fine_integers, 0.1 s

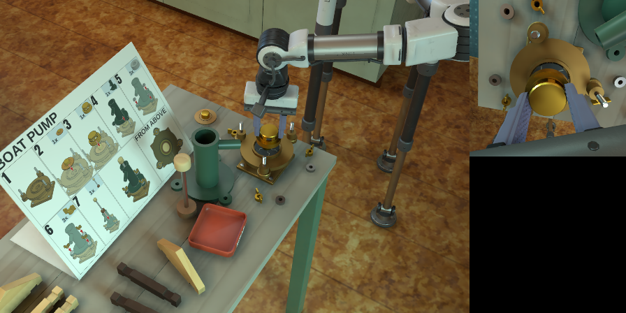R 651 -188 868, 1 1 -100, 16 -99 0, 42. Camera 1557 1 1787, -65 -19 -74, -29 96 0
65105,-18785,86827,-31268,-2469,-136,4240

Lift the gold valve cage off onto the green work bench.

65245,-16136,88127,-31269,-2473,-123,3244
